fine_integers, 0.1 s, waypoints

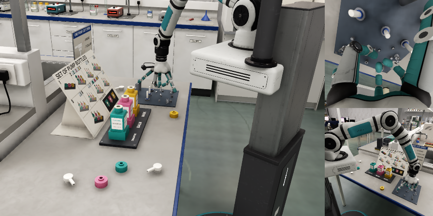R 610 -192 53, 0 1 -100, 14 -99 0, 19, tips 0 -17 133, 113 -37 129, 10 14 132, -10 14 132, -113 -36 129. Base. Camera -357 1007 633, 56 -71 -42, -77 -63 4
61022,-19219,5302,-31284,-2242,-49,1884,0,-1722,13253,11272,-3697,12900,1023,1423,13244,-1047,1403,13203,-11255,-3646,12925,0,0,0

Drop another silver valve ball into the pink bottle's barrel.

60820,-19369,4020,-31314,-2063,-25,1822,0,-1656,13177,11198,-3645,12961,1029,1405,13251,-1049,1417,13198,-11228,-3597,12948,63,-33,0
